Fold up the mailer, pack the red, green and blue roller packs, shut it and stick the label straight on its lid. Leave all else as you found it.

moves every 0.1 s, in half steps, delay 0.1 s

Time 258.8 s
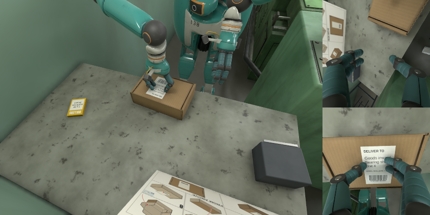C555 R492623360500600500410500543041t500469646i512526646m488529646e445554418 L546604354482588456507545589059t500539645i512463647m488463647e621518366

R486514473
R491512485i500506502
Ri500506502
Rt500500501i500506502
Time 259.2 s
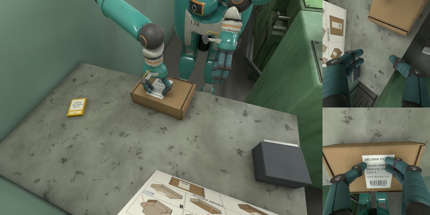C555 R490623356500600500410500543042t500469646i512527646m488529646e447555416 L546604354482588457507545589059t500539645i512463647m488463647e621518366

Ri500507502
hold
Ri500507502
R494502497t500499500
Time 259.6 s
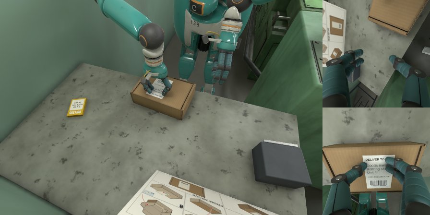C555 R490622356500600499410500543041t500470646i512528646m488529646e447555416 L546604354482588456507545589059t500539645i512463647m488463647e621518366

R494484499
R490458505
R483436515500502498500t500500499i500499499
R472440528500504498500t500497499i500500498m500504500
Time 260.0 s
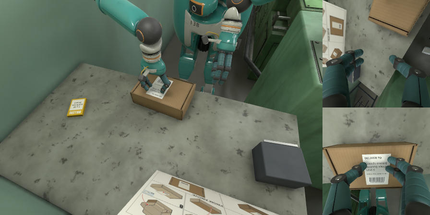C555 R488616357500600500410500543045t500469646i512534648m488529646e446552417 L546604354482588456507545589059t500539645i512463647m488463647e621518366

R459458538500504496500i500499499
R453472542500506496500t500495500i500503499m500505500
R452478544500506496500
R454478544500506496500t500495500i500504500m500505500
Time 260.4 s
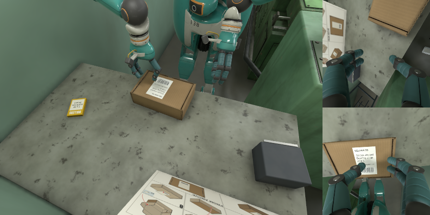C555 R480607365503600498412503547051t500465645i512534646m488533646e437547426 L546604354482588457507545589059t500539645i512463647m488463647e621518366

R452478546500506496500i500503500
R452478544500506498500t500495500i500505500m500505500
R452478544500506496500
R454478544500506496500t500494500i500507500m500507500
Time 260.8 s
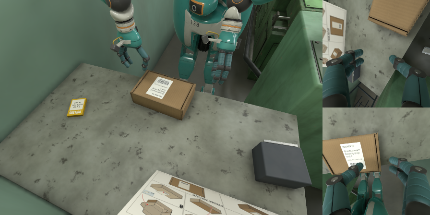C555 R469602375505600497414506551061t500461645i512538646m488538646e429543438 L546604354482588457507545589059t500539645i512463647m488463647e621518366

R454478544500506496500t500495500m500505500
R457480540502506498500m500504500
R463482535502504498500
R474488524500502498500
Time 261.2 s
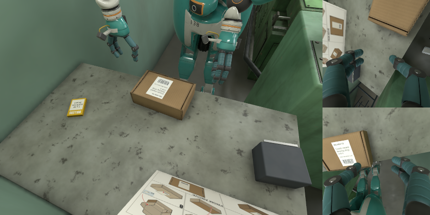C555 R460597384507600496416508554071t500455645i512544646m488543646e423540451 L546604354482588457507545589059t500539645i512463647m488463647e621518366

hold
hold
hold
hold
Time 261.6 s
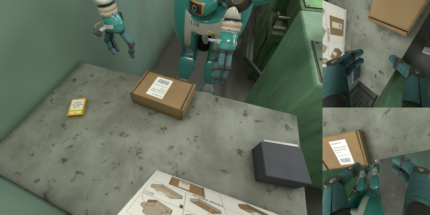C555 R457596386508600496417509555072t500455645i512544646m488544646e422539456 L546604354482588457507545589059t500539645i512463647m488463647e621518366

hold
hold
hold
hold
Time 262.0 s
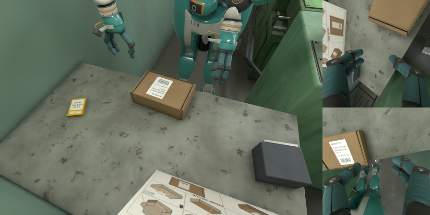C555 R457596386508600496417509555072t500455645i512544646m488544646e422539456 L546604354482588457507545589059t500539645i512463647m488463647e621518366

hold
hold
hold
hold
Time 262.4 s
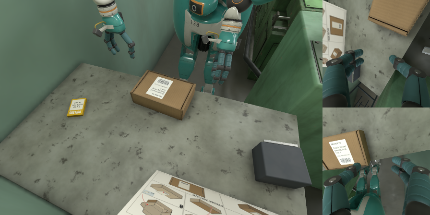C555 R457596386508600496417509555072t500455645i512544646m488544646e422539456 L546604354482588457507545589059t500539645i512463647m488463647e621518366

hold
hold
hold
hold
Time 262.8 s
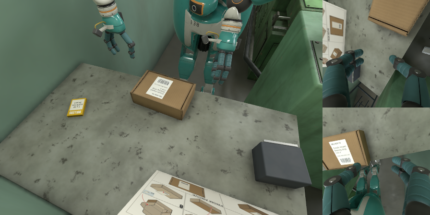C555 R457596386508600496417509555072t500455645i512544646m488544646e422539456 L546604354482588457507545589059t500539645i512463647m488463647e621518366

hold
hold
hold
hold
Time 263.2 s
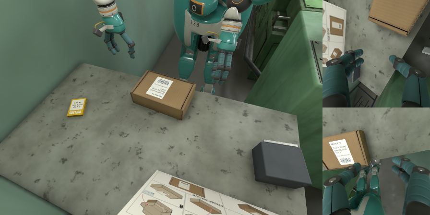C555 R457596386508600496417509555072t500455645i512544646m488544646e422539456 L546604354482588457507545589059t500539645i512463647m488463647e621518366

done
